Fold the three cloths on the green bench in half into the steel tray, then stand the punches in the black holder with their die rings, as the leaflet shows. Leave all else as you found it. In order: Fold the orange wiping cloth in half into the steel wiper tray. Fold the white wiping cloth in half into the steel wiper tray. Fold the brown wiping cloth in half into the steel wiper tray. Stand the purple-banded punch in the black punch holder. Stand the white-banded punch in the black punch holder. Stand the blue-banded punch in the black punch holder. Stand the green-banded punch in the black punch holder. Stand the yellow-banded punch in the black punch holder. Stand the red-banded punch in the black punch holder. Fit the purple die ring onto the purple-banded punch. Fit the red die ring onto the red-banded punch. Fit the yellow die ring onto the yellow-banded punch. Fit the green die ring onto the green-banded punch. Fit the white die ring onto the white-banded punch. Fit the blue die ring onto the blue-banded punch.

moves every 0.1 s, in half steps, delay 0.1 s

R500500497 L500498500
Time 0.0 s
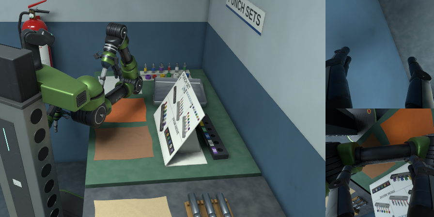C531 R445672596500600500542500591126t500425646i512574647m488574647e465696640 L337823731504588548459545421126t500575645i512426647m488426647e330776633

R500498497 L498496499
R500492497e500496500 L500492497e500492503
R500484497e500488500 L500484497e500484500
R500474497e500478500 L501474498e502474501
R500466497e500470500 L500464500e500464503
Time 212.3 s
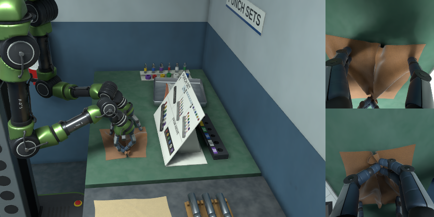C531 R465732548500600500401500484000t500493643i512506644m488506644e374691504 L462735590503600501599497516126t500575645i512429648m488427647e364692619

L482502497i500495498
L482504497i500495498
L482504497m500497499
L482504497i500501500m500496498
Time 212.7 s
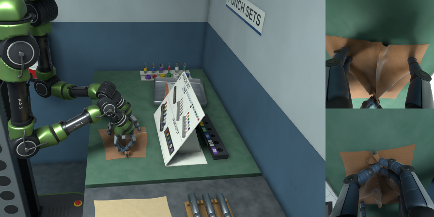C531 R465732548500600500401500484000t500493643i512506644m488506644e374691504 L460735590503600500599497516126t500575645i512424646m488428647e363692620

L482502497i500502501
L482502497i500502501m500495498
L482502497
L482502499m500495498
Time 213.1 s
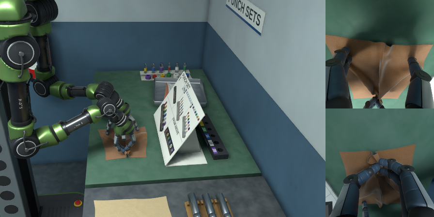C531 R465732548500600500401500484000t500493643i512506644m488506644e374691504 L458735589503600500599497516126t500575645i512426647m488427647e361692621

L484502500
L484502500m500497499
L486502498500500500500m500501500
Li500498499m500502501
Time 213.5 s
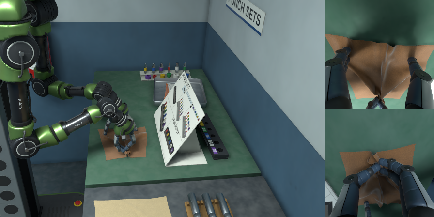C531 R465732548500600500401500484000t500493643i512506644m488506644e374691504 L456735589503600501599496516126t500575645i512428647m488424645e359692622

hold
Li500497499m500501501
Li500497499
Li500497499
L498500500500500500500
hold
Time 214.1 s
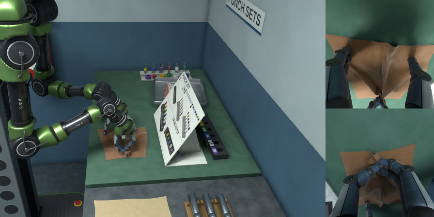C531 R465732548500600500401500484000t500493643i512506644m488506644e374691504 L455735589503600500599497516126t500575645i512426647m488426647e359692622

L496500499500500498500
L496498499i500501500
hold
L498496502
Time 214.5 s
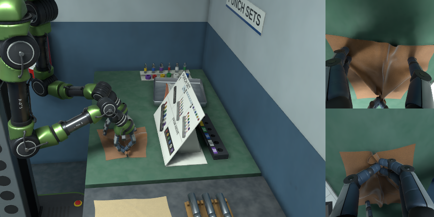C531 R465732548500600500401500484000t500493643i512506644m488506644e374692504 L455735589503600500599497516126t500575645i512425646m488427647e359692622

L498494502
Lm500499499
L498494500
L498494500
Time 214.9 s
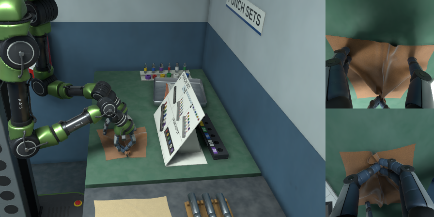C531 R465732548500600500401500484000t500493643i512506644m488506644e374692504 L455734589503600500599497516126t500575645i512426646m488426647e358692622

L498492500
hold
L498494500500500502500
L498494500
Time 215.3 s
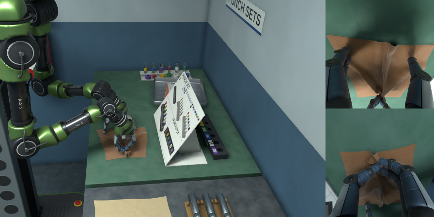C531 R465732548500600500401500484000t500493643i512506644m488506644e374692504 L455733589503600500599497516126t500575645i512426646m488426646e359692622

hold
L498494500
Lt500496500i500505500m500505500
L498496500t500488500i500513500m500513500
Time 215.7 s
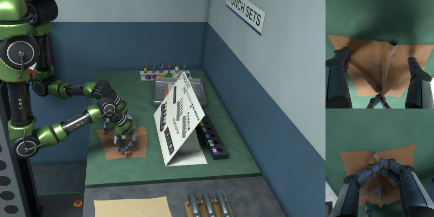C531 R465732548500600500401500484000t500493643i512506644m488506644e374692504 L455733589503600500599497516126t500575645i512426646m488426646e359692622

L498496500500498500500t500488500i500512500m500513500
L500496500t500489500i500512500m500512500
Lt500489500i500512500m500512500
L500496500t500489500i500512500m500512500
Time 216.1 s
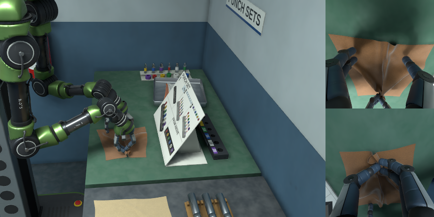C531 R465732548500600500401500484000t500493643i512506644m488506644e374692504 L455732589502600500599498517101t500560646i512442647m488442646e359692622

L502496500t500489500i500512500m500512500
L502496500500500502500t500489500i500512500m500512500
L502498500t500489500i500512500m500512500
L502498502t500489500i500512500m500512500
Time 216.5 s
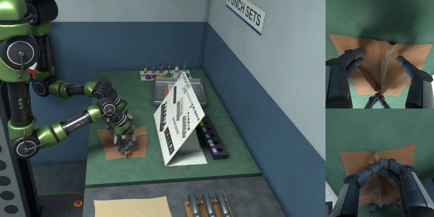C531 R465732548500600500401500484000t500493643i512506644m488506644e374692504 L456732589502600500599498517072t500547646i512457647m488457646e360692621

L504498503500498500500t500489500i500512500m500512500
L504498503t500488500i500512500m500512500
L504498503t500488500i500511500m500510500
L504498503t500494500i500505500m500505500
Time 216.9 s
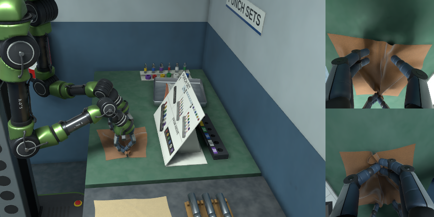C531 R465732548500600500401500484000t500493643i512506644m488506644e374691504 L457732589502600500598498518044t500533646i512471647m488471647e361692621

L504498501t500497499i500501500m500501500
L504498501t500494498i500504499m500504499
L504498501500500502500t500497500i500502500m500502500
L504498503t500496499i500503499m500503499
